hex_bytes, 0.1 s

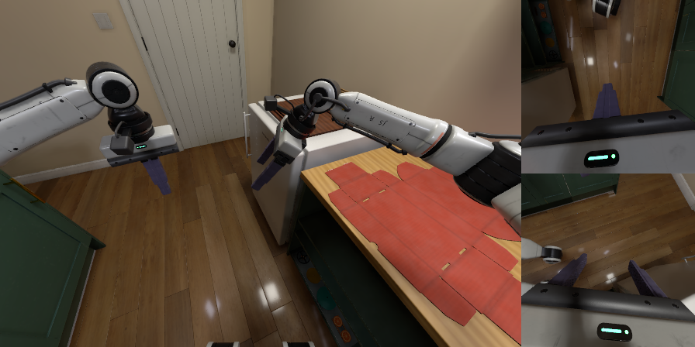R -3 351 376, -49 87 6, 13 0 99, 100. L -257 352 311, -4 100 0, -88 -4 -47, 0. Base. Head 0 44. Camera 458, 0 69 72, 100 0 0

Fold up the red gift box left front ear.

800800800800800800380800800800800800800FFC8F1803821800800
